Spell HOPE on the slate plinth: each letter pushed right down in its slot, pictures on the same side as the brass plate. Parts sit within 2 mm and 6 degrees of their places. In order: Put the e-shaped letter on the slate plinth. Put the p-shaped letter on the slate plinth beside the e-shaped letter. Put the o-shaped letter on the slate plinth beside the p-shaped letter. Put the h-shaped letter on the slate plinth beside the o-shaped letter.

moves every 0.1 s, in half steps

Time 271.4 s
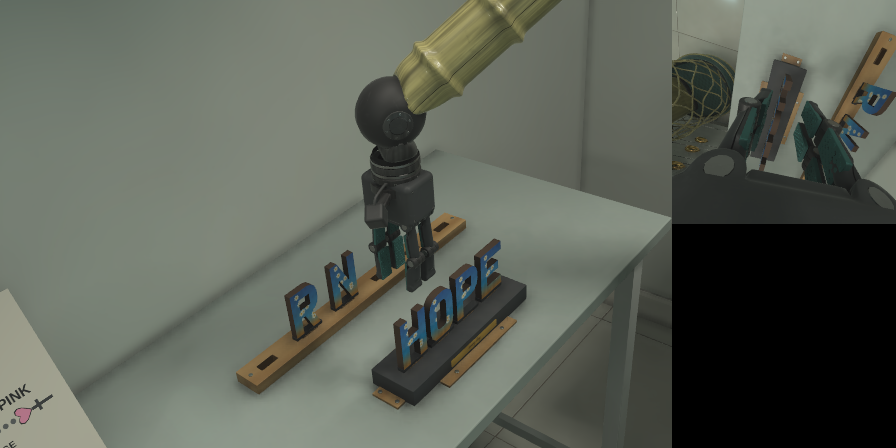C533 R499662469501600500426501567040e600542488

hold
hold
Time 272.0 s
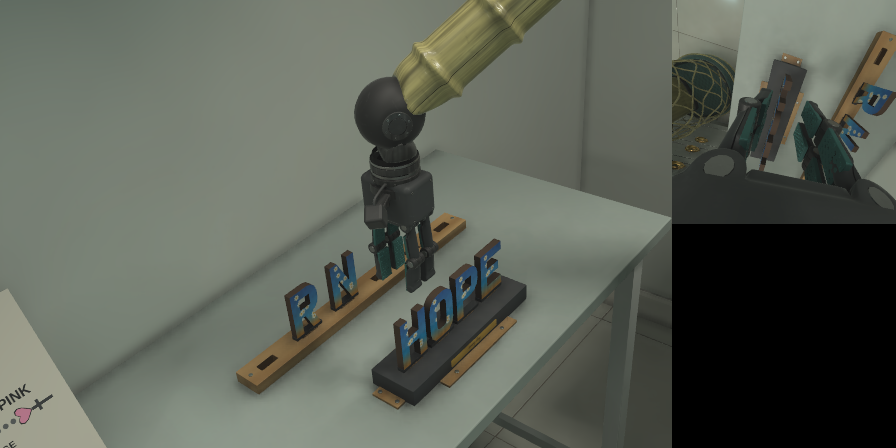C533 R499662469501600500426501567040e600542488

hold
hold
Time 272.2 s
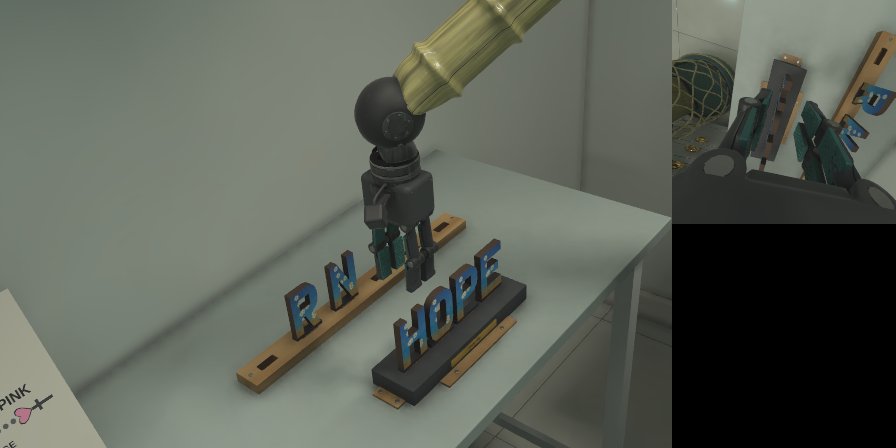C533 R499662469501600500426501567040e600542488

done
